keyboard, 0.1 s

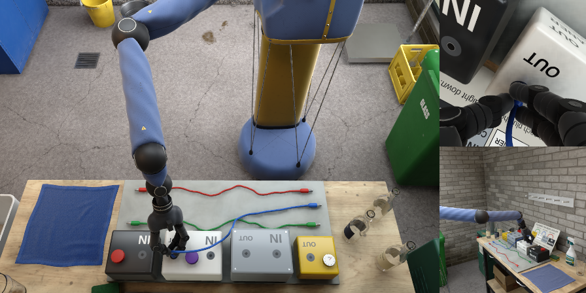R -185 1129 311, 4 88 -47, 88 20 44, 0, tips 0 -10 176, 15 5 177, -15 13 178. Base. Camera 1283, -2 85 53, 100 2 0

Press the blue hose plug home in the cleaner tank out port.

> r3
